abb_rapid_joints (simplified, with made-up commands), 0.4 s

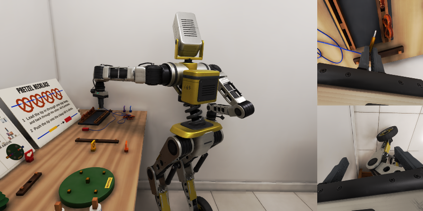R joints -57 0 19 135 15 -80 94, 80 -302 661, 0 -2 -100, -96 30 0, 110. L joints 88 42 -103 58 97 -77 -47, 558 354 832, 0 0 -100, 89 46 0, 7. Torso joints 362. Base. Camera -709 678 1208, 80 -53 -27, -54 -84 4
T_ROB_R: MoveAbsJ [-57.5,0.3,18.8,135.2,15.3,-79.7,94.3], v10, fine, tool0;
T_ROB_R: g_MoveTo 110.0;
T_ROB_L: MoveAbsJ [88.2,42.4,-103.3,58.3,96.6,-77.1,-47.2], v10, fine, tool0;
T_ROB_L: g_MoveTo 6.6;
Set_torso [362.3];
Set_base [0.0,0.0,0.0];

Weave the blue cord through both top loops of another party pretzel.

T_ROB_R: MoveAbsJ [-57.5,0.3,18.8,135.1,15.3,-79.6,94.2], v10, fine, tool0;
T_ROB_L: MoveAbsJ [88.3,41.6,-104.7,52.6,98.2,-74.7,2.5], v80, fine, tool0;
T_ROB_L: g_MoveTo 0.0;
Set_base [0.2,-0.1,0.0];
